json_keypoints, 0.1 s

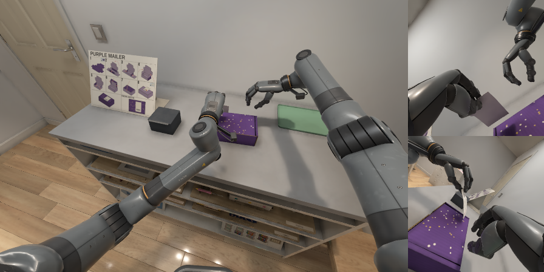R 741 -185 989, 10 33 -94, 23 91 34, 22, tips 17 28 124, 25 66 124, 6 66 125, -14 66 121. L 667 -31 1029, 79 -13 -60, -59 10 -80, 0, tips 17 -40 123, 24 -53 124, 6 -54 124, -13 -49 121. Base. Camera 131 4 1388, 70 4 -71, 5 -100 0
{"right": {"points": [729.0, -224.8, 1101.4, 735.8, -204.4, 981.5, 745.5, -166.2, 995.8], "thumb": [16.9, 27.7, 123.6], "index": [25.3, 66.4, 124.3], "middle": [5.6, 65.9, 124.8], "ring": [-14.3, 66.1, 120.8]}, "left": {"points": [571.9, -14.8, 1100.9, 660.8, -29.5, 1021.0, 672.6, -31.6, 1037.0], "thumb": [16.9, -39.6, 122.6], "index": [24.1, -53.3, 124.0], "middle": [5.6, -53.7, 124.1], "ring": [-12.7, -49.0, 120.8]}, "base": [0.0, 0.0, 0.000]}

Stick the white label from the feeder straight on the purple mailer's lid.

{"right": {"points": [729.3, -224.3, 1101.3, 736.0, -204.0, 981.4, 745.6, -165.8, 995.7], "thumb": [17.0, 27.5, 123.6], "index": [25.2, 65.7, 124.5], "middle": [5.6, 65.5, 124.5], "ring": [-14.6, 66.0, 120.8]}, "left": {"points": [576.9, -67.3, 1091.9, 666.9, -81.6, 1013.1, 678.6, -83.5, 1029.4], "thumb": [17.1, -43.5, 121.4], "index": [24.1, -50.4, 123.0], "middle": [5.6, -52.2, 123.4], "ring": [-12.4, -49.8, 120.7]}}
